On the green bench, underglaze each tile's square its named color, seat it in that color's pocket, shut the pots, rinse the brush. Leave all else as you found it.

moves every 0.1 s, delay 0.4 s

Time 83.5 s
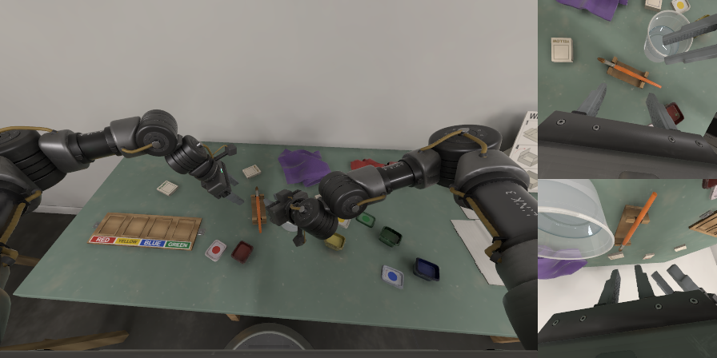C548 R499632344459559569414500448026e582566325 L473630348547587516533500406070e383564312 E500548

R487514510498520492500e413473485 L463499492501488499500
R484519511497524491500e417487475 L450498490501484498500
R485516508498521492500e435497477 L440499488502481497500
R491507503e467500485 L437499487502480497500
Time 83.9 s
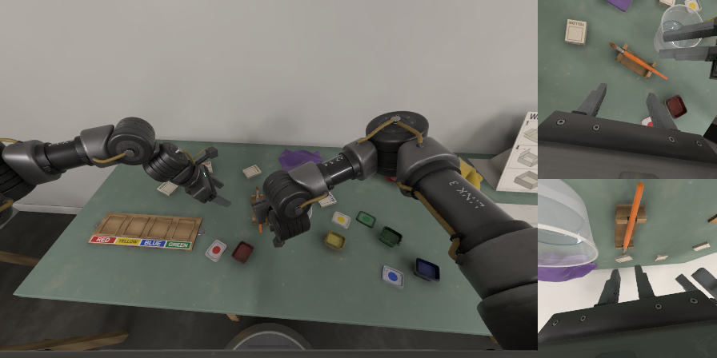C548 R494636346477563574406504467026e548558326 L462630346546586523544500410070e373564304 E500548

R499502500 L444499488502482498500
L457499490501485498500
L474499494501491499500
L488500498
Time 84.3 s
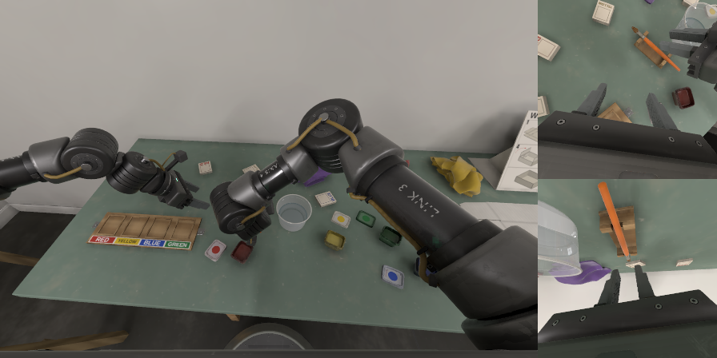C548 R488641350504566575401514493026e524555318 L442629342542583535564500423070e357564285 E500548

L496500500500499500500
hold
hold
hold
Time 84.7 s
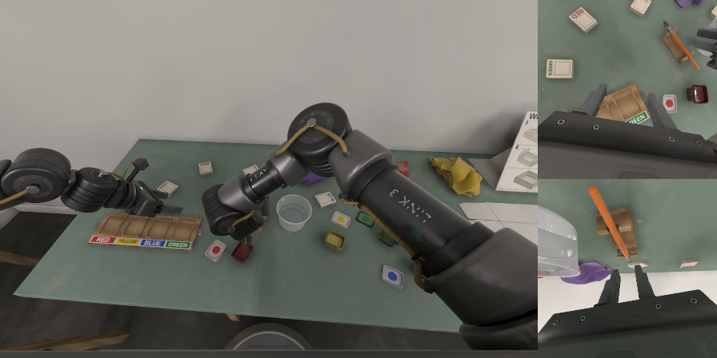C548 R488642350505566575401514494026e523556318 L425629338537582544577500436070e349563272 E500548

L501500500
L501500500
hold
hold
